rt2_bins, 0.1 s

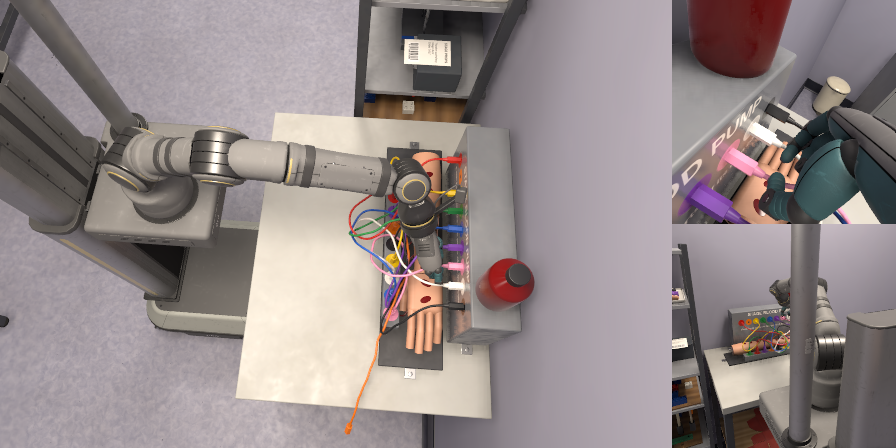R 667 -143 996, 39 9 -91, 3 -100 -9, 6, tips 14 26 90, 15 53 91, 5 37 62. Base. Camera 489 -413 1901, -3 35 -94, 100 8 -1

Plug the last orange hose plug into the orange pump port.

0 109 124 136 141 125 134 235 128 128 128 128 128 128 128 128 128 128 128 128
